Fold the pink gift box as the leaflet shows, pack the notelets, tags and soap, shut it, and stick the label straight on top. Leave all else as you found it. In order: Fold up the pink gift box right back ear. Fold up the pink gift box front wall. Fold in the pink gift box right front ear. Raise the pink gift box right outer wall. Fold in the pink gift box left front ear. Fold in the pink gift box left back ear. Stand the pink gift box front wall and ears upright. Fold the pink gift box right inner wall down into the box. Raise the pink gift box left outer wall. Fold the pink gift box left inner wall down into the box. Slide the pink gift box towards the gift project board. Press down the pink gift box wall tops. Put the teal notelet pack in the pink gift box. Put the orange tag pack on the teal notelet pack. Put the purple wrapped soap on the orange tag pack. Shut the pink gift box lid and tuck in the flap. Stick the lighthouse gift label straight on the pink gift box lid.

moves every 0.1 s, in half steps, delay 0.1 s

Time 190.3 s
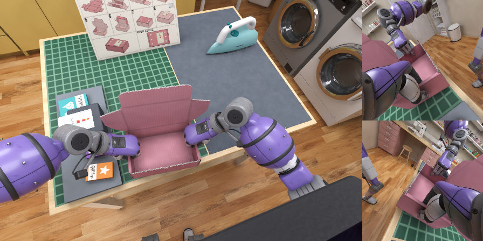C565 R520661299500600500401500485000t515536624i516555625m507545563r490542556e590625252 L466661288500600500403500477000t515466624i517448623m507455563r490457556e402581233

B502538490
B502537490
B502537490
B502536490
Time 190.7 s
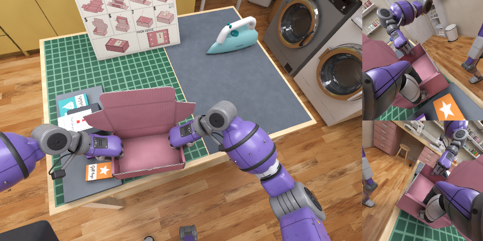C565 R506661297500600500401500488000t515536624i516555625m507545563r490543556e573625247 L451662288500600500402500481000t515466624i517448623m507455563r490457556e384581235

B501534491
B501530492
B501526493
B501521494
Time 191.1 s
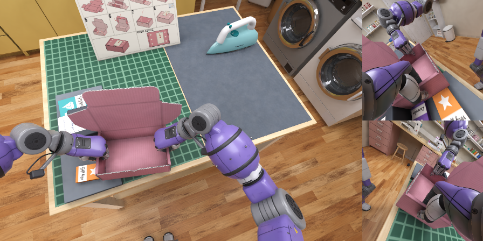C565 R495661295500600500400500490000t515536624i516555625m507545563r490543556e561625243 L440661287500600500401500483000t516466624i517448623m507455563r490457556e372581236

B501515496
B501511498
hold
hold
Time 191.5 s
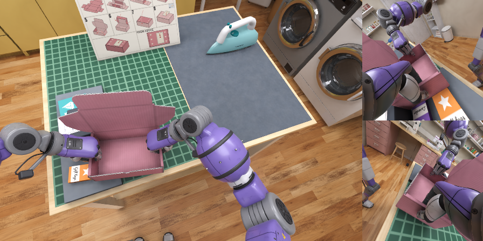C565 R490662294500600500400500491000t516536624i517554625m507545563r490543556e557625242 L436661287500600500401500485000t516466624i517447623m507455563r490457556e368581237

hold
hold
hold
R498500501 L498500501
